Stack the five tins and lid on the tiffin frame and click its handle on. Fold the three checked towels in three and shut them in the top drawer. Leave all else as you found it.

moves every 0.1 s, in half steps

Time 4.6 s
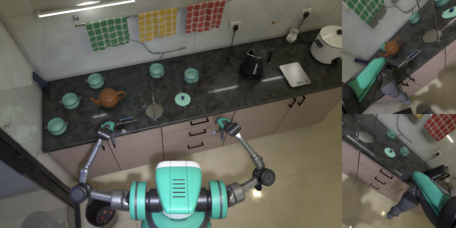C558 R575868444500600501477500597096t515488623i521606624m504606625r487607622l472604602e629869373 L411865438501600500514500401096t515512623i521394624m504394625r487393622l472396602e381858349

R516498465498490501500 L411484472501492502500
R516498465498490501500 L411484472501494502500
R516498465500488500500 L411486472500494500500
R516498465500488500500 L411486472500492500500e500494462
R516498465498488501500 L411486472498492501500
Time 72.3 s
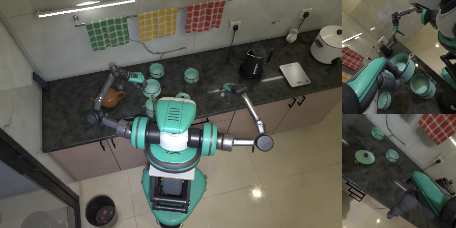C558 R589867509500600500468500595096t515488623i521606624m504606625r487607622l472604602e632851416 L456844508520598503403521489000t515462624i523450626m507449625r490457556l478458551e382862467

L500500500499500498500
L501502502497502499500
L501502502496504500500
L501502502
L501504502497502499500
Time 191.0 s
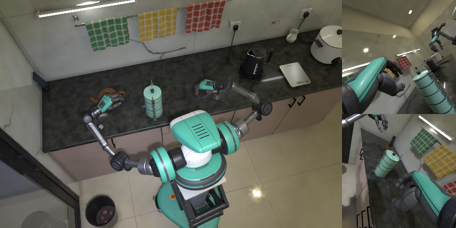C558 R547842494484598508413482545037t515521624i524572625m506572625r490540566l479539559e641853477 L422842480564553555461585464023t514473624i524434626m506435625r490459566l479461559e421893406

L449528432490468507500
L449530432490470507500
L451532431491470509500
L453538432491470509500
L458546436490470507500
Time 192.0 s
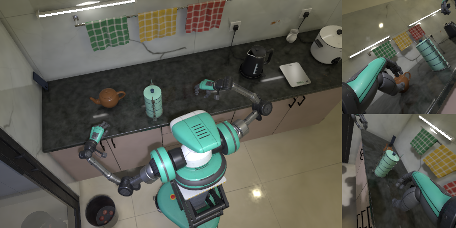C558 R547842494484598508413483545037t515521624i524572625m506572625r490540566l479539559e641853477 L401871448523570567479571433022t514472624i524434626m506435625r490459566l479461559e432910372

L491582462486482503500
L494584463486484503500
L494584463486484503500
L492584463486484503500
L493578465487484505500
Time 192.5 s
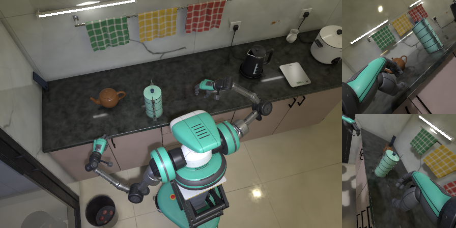C558 R547842494484598508413482545037t515521624i524572625m506572625r490540566l479539559e641853477 L399894438511579561489562422022t514472624i524434626m506435625r490459566l479461559e446920364

L495548478490490503500
L498516492
hold
hold
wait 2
L500536487496494502500
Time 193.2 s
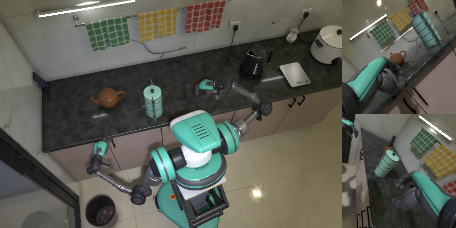C558 R547842494484598508413482545037t515521624i524572625m506572625r490540566l479539559e641853477 L398898436509581558490559420022t514472624i524434626m506435625r490459566l479461559e450921362

L500572473490488503500
L504588469486488503500
L508586471483492502500
L511588474483494502500
L515588477483496502500
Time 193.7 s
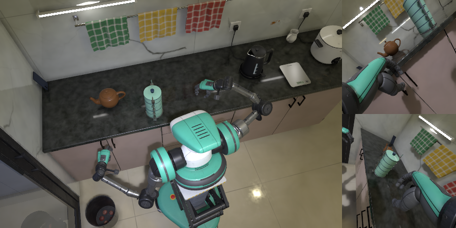C558 R547842494484598508413482545037t515521624i524572625m506572625r490540566l479539559e641853477 L399920428502587549496549413022t514472624i524434626m506435625r490459566l479461559e464925357

L519588481483500502500
L523588484483502502500
L524588485483502502500
L524586485483502502500
L526586484482502500500e524486467
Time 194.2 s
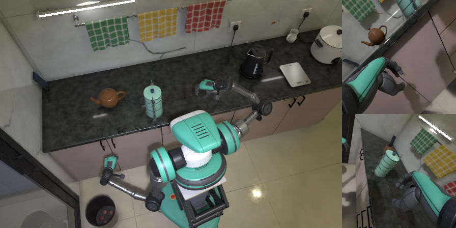C558 R547842494484598508413482545037t515521624i524572625m506572625r490540566l479539559e641853477 L405944423501594535495535406022t514472624i524434626m506435625r490459566l479461559e474925353

L526588484482502500500e520484465
L524588485483504502500e514482466
L526586484485504501500e509482470
L526586484483502502500e510488481
L524588485483502502500
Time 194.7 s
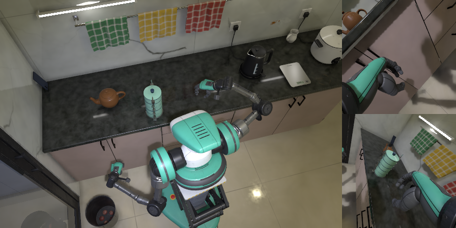C558 R547842494484598508413482545037t515521624i524572625m506572625r490540566l479539559e641853477 L412968418501598519492519402022t514472624i524434626m506435625r490459566l479461559e478921345

L524588485483502502500
L524586485483502502500
L522578486485502501500e497494490
L520566487487502500500e489490488
L517554489489502501500e495496496
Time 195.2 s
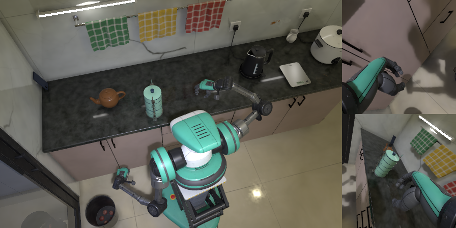C558 R547842494484598508413482545037t515521624i524572625m506572625r490540566l479539559e641853477 L418990414501600505490505401022t514472624i524434626m506435625r490459566l479461559e478921344

L512544494492502502500
L509530495494500501500
L505518497
hold
hold
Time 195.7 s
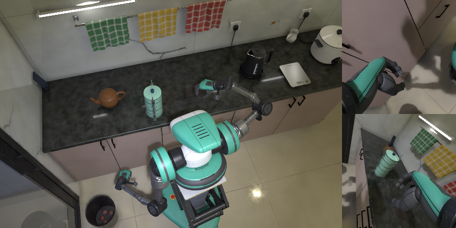C558 R547842494484598508413483545037t515521624i524572625m506572625r490540566l479539559e641853477 L420997413500600500489500401022t514472624i524434626m506435625r490459566l479461559e479921345

hold
R500506500e496508505 L500506500
R499520503e489530517 L501520497497500499500e485506488
R498538505497500499500e479556533 L501536497e476514481
R497550506e478570536 L501548497e478522484
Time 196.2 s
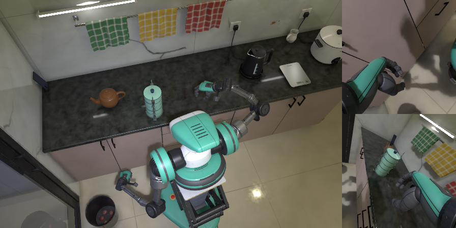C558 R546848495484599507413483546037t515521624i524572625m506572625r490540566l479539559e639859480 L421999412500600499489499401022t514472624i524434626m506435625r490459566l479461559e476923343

R498558505e482572530 L501556497e482530491
R500552500e483566529 L500550500e484530495
R501544497e480560531 L500542500500500500500e488530495
R501536497e476556535 L498536501e490530494
R501534497e471556540 L499536503e490530494
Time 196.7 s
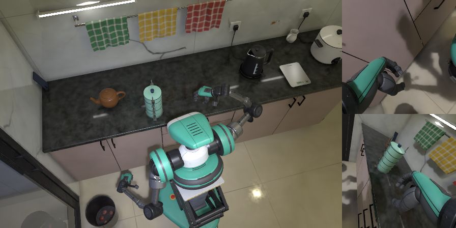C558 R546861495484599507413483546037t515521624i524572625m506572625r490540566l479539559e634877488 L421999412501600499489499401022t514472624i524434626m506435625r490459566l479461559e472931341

R503528496502500499500e463554546 L499530503503500501500e492528493
R503514494e465538541 L497514504e491516491
R503500494e478514523 L497500504e492504493
hold
hold
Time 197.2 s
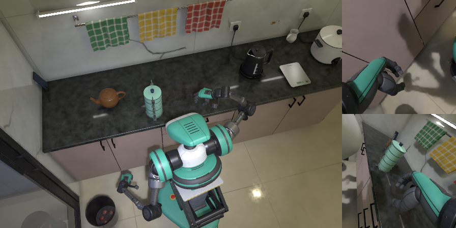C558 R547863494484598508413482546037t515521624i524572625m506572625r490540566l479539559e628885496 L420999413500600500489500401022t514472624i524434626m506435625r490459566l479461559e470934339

hold
hold
hold
hold
Lt501501501i500498500
Lt500509502i499488502m499508494
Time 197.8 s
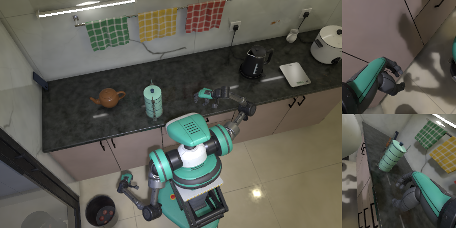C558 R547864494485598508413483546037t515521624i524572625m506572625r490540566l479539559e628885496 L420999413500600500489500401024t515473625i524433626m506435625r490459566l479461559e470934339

Lt500523502i497474502m499519477
Lt500533499i494468498m500520462
Lt501530497i495474496m501511464
Li495486496m501501477
Lm500500488
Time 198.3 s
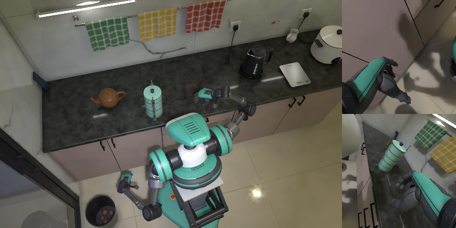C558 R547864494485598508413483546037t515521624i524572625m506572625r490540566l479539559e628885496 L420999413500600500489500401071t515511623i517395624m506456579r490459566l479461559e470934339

hold
Li499500500m500501497
hold
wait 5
L508502503501502497500t500495501i500505501
L516504505500504496500t500489501i500510501
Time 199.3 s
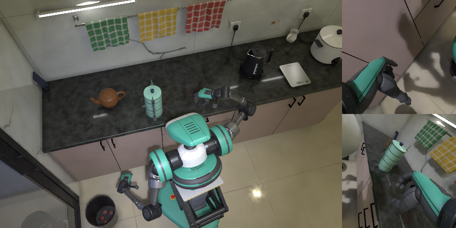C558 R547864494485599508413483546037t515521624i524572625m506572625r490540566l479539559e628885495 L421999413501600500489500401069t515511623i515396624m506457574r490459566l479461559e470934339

L524508508498506492500t500488501i500513501
L532512510497508490500t500487500i500514500
L546516514497510486500t500488500i500513500
L554520517497512481500t500487500i500513500
L559522519496512479500t500487500i500513500
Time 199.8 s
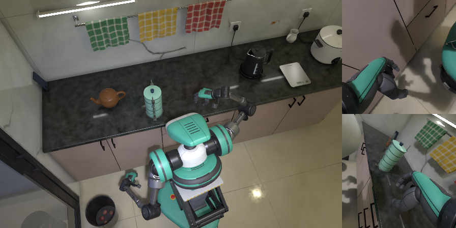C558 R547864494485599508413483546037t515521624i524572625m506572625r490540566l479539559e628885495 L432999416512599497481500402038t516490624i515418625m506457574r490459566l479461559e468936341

L559522519497514481500t500489500i500512500
L562522520497514481500t500491500i500512500
L560522521496514479500t500491500i500506500
L560520521496514479500t500491500i500505500
L560520521496512479500t500499500
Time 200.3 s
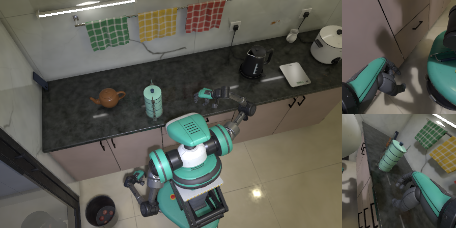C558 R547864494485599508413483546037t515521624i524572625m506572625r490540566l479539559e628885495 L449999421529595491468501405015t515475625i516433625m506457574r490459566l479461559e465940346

L562522520496512479500t500494498i501511498m500500498r500500499l500499499
L563522521496514479500t499497500i499502500m500499500r500500501l500499500
L561522522497514481500t500492499i500505499m500500499r499500500
L560522521497514481500t500501501i499496501m500500501r500500501l500500501
L562522520496514479500t500501500
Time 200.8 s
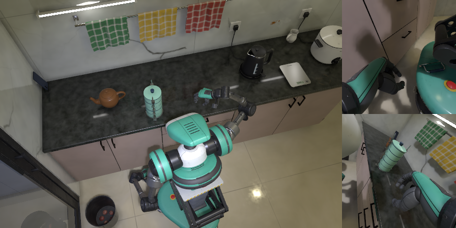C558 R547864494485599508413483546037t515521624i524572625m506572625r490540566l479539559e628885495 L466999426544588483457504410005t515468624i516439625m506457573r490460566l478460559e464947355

L562522520496512479500
L562524520496512484500
L564526514497510486500
L563526508498508488500
L564526501498506492500
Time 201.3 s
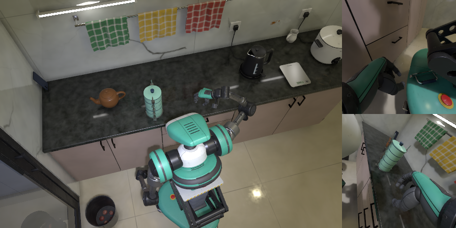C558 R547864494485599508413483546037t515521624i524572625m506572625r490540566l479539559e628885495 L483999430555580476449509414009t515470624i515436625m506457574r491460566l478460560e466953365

L563528495500504496500
L562530490
L555528489
L548524488
L538518491
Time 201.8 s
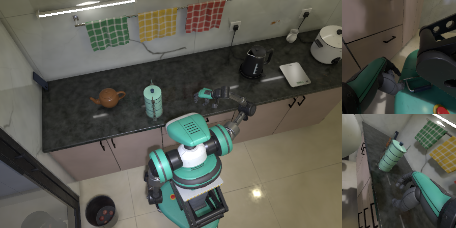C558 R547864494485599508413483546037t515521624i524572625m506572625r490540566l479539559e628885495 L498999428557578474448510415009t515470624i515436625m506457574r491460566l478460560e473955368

L533514494
L521510496
L512506498
L506502499
hold
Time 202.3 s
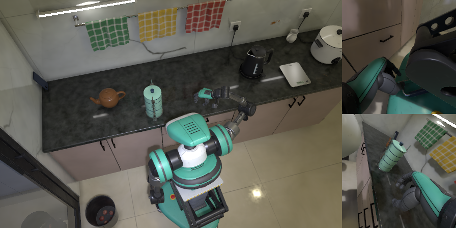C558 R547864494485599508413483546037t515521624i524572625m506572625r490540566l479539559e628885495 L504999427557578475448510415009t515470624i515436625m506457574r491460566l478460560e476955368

hold
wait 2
L500502500
L502504499
L505506497
L507506496e493500504
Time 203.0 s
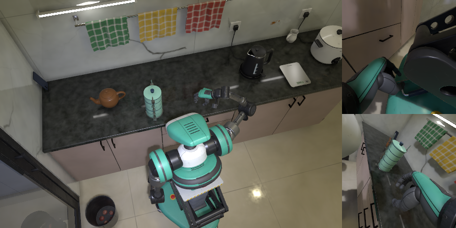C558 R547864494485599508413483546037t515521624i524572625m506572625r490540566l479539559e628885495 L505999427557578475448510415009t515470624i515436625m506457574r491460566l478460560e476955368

L507508496e488500504
L505508497
L507508496
L506508499
L508508498
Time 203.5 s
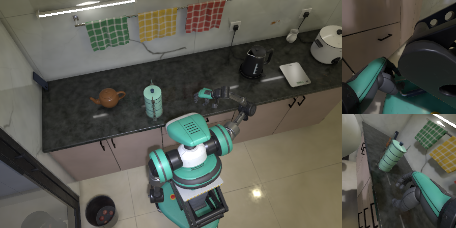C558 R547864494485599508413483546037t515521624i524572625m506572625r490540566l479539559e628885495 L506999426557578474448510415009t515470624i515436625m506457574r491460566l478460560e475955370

L508508498
L505508497
L505508497
L507508496e494502505
L507508496e491500505
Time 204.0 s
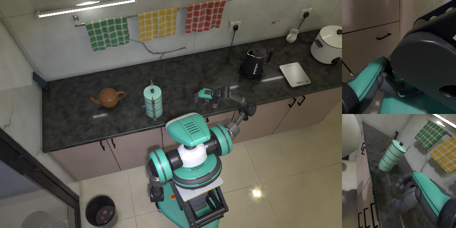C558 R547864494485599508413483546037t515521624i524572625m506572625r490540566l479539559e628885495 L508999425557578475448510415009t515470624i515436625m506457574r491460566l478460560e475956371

L504510495497500499500e494502505
L505508497e497502506
L506506499e497500504
hold
hold
hold
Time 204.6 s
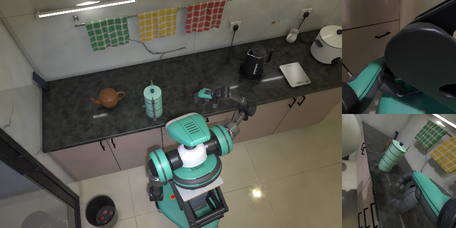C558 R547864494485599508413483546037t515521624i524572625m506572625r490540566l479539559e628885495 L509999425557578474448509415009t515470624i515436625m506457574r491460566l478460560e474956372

hold
Lt500496500i501505500
hold
Lt500496500i501506500
Lt500497500i500505500
Lt500497500i500505500
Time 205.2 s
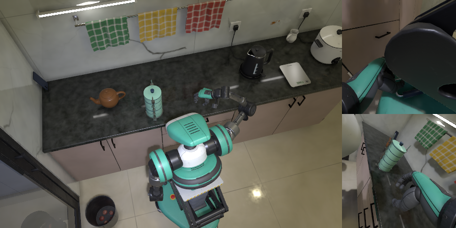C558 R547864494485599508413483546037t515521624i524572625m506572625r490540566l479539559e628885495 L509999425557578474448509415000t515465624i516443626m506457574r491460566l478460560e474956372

Lt500497501i501506500
Lt500497500i501505499
Lt500495500
Lt500495498i500506498
Lt501485494i502516494m500500498r500500498l501500498
Lt503476489i505526488m500500497r500500497
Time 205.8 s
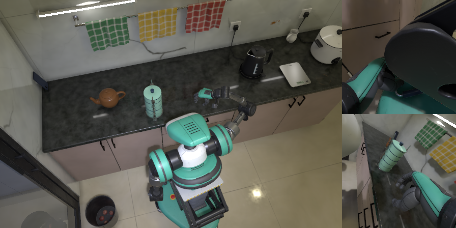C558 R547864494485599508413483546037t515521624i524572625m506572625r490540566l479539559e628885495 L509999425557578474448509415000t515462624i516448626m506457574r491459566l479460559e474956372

Lt503473487i506528485m500500497l501500497
Lt503473488m500500497r499500497
Lm500500497r499500497l500500498
Lm500500497r500500497l500500498
Lm500500497r500500497l500500498
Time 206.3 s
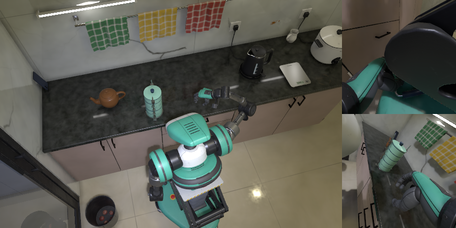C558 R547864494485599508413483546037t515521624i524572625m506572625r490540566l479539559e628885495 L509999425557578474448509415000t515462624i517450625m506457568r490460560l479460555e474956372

hold
L500498500m500500497r500499497l500499498
L497494499
L496490500501500502500i505526486m500500497r500499498l500499498
L494486501
L492484502
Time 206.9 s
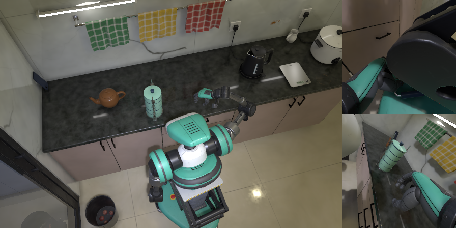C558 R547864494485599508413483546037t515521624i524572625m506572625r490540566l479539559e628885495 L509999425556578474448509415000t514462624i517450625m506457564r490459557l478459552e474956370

L488482502t505473488m500498499r500499499l500499499
L484482504
L482484505502500499500
L484486504
L488488504
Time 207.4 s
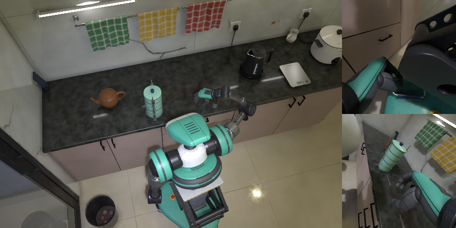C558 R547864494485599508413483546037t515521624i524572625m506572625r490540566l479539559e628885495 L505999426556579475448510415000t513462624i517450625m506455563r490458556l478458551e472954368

L492490502
L494494501t508473487r499499499
L496496500
L498498501
hold
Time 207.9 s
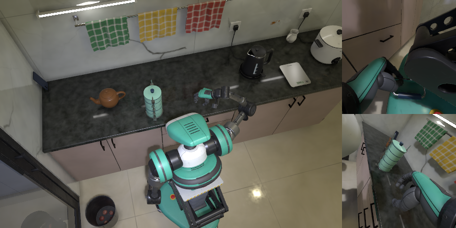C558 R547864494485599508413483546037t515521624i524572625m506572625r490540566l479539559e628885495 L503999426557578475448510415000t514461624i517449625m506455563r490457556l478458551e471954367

hold
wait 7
Lt509473488
hold
hold
L494496501
